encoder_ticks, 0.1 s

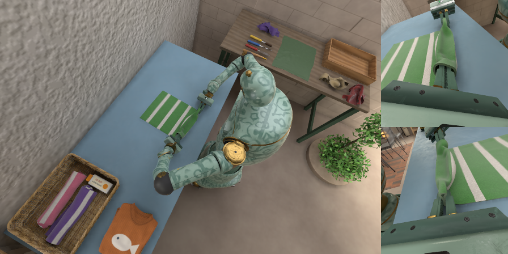R joints 54 64 -90 121 -72 22 -80, 340 -104 22, 8 86 -50, 100 -8 2, 7. L joints 101 52 -144 110 15 32 172, 377 131 34, 0 -89 -45, -87 23 -44, 3. Torso joints 275. Base. Camera 232 576 1148, 9 -43 -90, -90 -43 12
2666,2775,1023,3422,1228,2293,1143,7,3197,2636,409,3303,2215,2409,4005,3,275,0,0,2048

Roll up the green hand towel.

2668,2774,1021,3421,1225,2294,1146,5,3196,2636,410,3304,2216,2407,4005,10,275,0,0,2048
